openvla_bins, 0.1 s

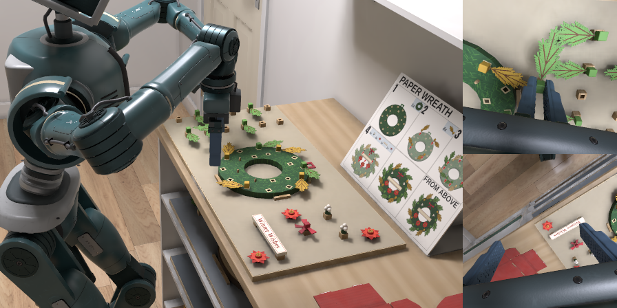R -30 -19 1297, -3 87 50, 0 -50 87, 110. L -31 -78 1849, -4 86 51, -16 -51 84, 12. Base. Camera 1778, 3 -87 -50

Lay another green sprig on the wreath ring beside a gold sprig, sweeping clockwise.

128 128 128 128 128 128 255 130 137 112 126 164 148 26 128 128 128
